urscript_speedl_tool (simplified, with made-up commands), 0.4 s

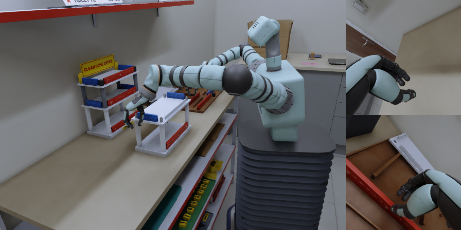R 99 565 1598, 0 100 0, -90 0 43, 18, tips 13 24 105, 18 55 106, 3 54 105. L -160 416 874, 0 100 -1, 94 1 33, 18, tips 12 -24 105, 18 -55 106, 3 -55 105. Base. Camera 1507, -2 40 91, 100 5 0

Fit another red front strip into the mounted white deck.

right: speedl(in_tool([0.002, -0.001, 0.063, -0.01, -0.01, 0.02]), a=5)
right: rq_move(197)
right: set_thumb([0.000, 0.000, 0.000])
right: set_index([0.000, 0.000, 0.000])
right: set_middle([0.000, 0.000, 0.000])
left: speedl(in_tool([0.000, 0.000, 0.000, 0.00, 0.00, 0.00]), a=5)
left: rq_move(197)
left: set_thumb([0.000, 0.000, 0.000])
left: set_index([0.000, 0.000, 0.000])
left: set_middle([0.000, 0.000, 0.000])
set_base([0.000, 0.000, 0.000])
